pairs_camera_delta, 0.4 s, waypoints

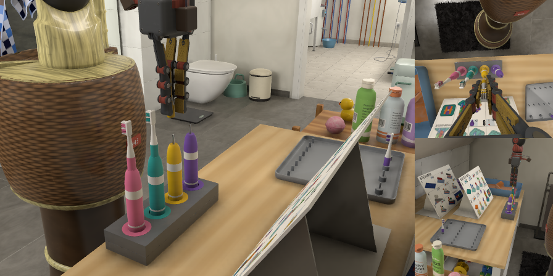R -64 -62 728, 0 92 40, 51 -34 79, 11. Base. Camera 1262, 0 -92 -39

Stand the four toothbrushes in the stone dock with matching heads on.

position x=+0 y=+7 z=+2 rotation rx=-0.1 ry=+0.0 rz=+0.0 grip=-11 | base forward=+0 left=+0 turn_left=+0.0
